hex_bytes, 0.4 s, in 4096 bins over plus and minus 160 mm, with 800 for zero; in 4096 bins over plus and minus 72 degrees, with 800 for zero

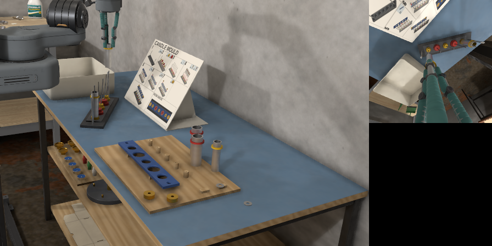R -298 426 1952, 0 100 0, 46 0 -89, 24. Base. Camera 693, 2 37 93, 100 -5 0

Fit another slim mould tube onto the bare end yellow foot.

7F67FC8B67FE80F800E27800800800
